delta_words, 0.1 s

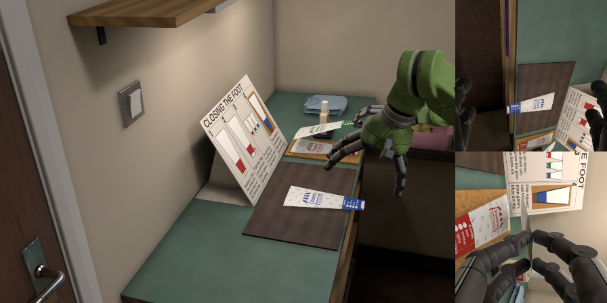R 395 661 1427, -91 20 36, -19 -98 8, 0, tips 18 -6 148, 18 9 148, -18 7 148, -18 -9 148. L 251 505 836, -25 93 28, -91 -32 27, 126, tips 19 74 147, 18 -74 146, -18 -74 146, -18 74 146. Base. Camera 1572, -3 46 89, 100 6 0

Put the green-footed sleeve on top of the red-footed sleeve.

R left 6 down 6 away 4 tipaway 0t500507497i500490496m500490496r500508497 L left 7 down 4 away 6 tipaway 0t500501500i500500499m500500500r500500500 B501500500
